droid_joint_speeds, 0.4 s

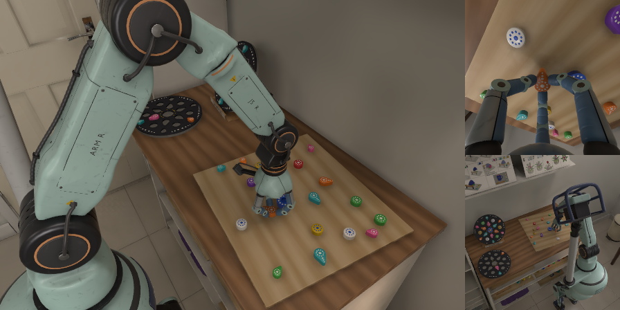R joints 4 22 118 1 32 -11, 406 -34 62, 0 0 -100, 99 10 0, 21, tips 0 -19 145, 16 9 146, -16 10 145. Torso joints 258. Base. Camera 67 -451 721, 37 66 -66, 85 -52 -5

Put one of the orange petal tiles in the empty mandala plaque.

[-0.70, 0.01, 0.00, -0.20, 0.00, -0.10, 0.96, 0.000, 0.003, -0.002, -0.003, -0.003, -0.005, 0.004, -0.002, -0.006, 0.000, 0.000, 0.000, 0.000]
